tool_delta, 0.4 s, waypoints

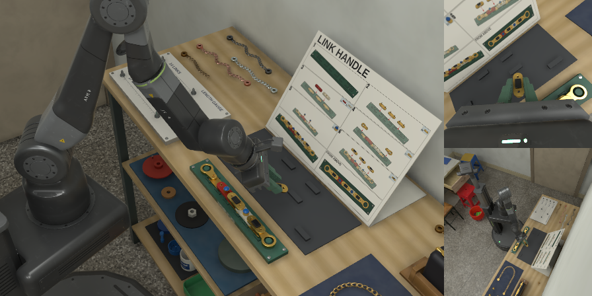R 132 1045 967, 57 81 16, 2 17 -98, 22. Base. Camera 1972, 0 69 72, 100 0 0

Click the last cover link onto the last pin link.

R460479477465493540478
